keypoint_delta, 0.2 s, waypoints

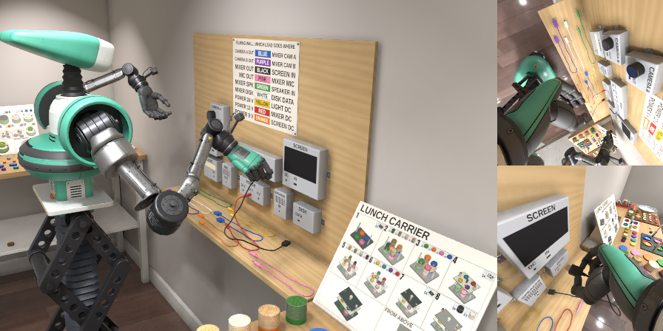R 49 473 1497, 41 85 34, 69 -4 -73, 8, tips 19 31 107, 18 62 109, 6 45 62, -10 43 55, -22 42 50. L -314 329 1940, 77 21 -60, 5 -96 -27, 20, tips 15 -29 124, 21 -64 125, 4 -65 125, -12 -65 122, -28 -67 109. Base. Camera 737, 0 28 96, 100 -1 0

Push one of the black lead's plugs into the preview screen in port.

R521520509519499481504500489t500518489i503482488m500499500r500501499l501499500 L500500500500496498500505500t500500500i500500500m500500500r500500500l500500500 B500500500
